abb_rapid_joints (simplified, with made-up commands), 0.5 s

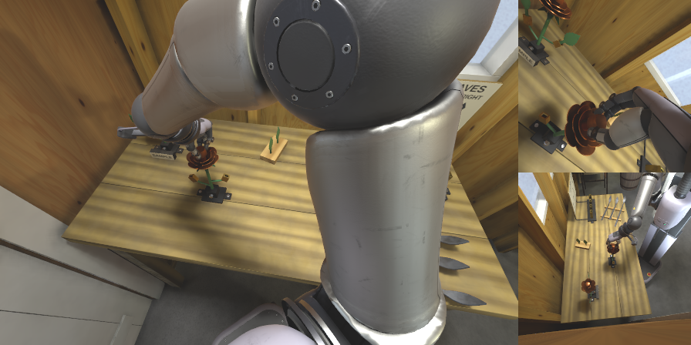R joints 161 -4 19 110 -53 -45 99, 492 -99 1063, -1 1 -100, 73 -68 -1, 17, tips 13 24 104, 21 53 105, 6 54 105, -9 36 47. Torso joints 778. Base. Head -31 53. Camera 113 -37 1443, 52 -31 -79, -51 -86 0
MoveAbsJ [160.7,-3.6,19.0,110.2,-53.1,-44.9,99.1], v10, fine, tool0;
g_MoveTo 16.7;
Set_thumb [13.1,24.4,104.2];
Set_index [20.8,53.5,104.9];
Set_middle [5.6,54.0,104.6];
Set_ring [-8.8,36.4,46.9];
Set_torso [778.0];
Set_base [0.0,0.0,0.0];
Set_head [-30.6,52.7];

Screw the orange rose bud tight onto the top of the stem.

MoveAbsJ [150.4,-10.7,18.6,91.7,-37.1,-73.1,122.4], v150, fine, tool0;
g_MoveTo 1.5;
Set_thumb [17.8,50.5,93.1];
Set_index [18.0,42.6,100.9];
Set_middle [4.2,43.3,99.5];
Set_ring [-8.8,35.6,47.6];
Set_base [0.0,-0.1,0.0];
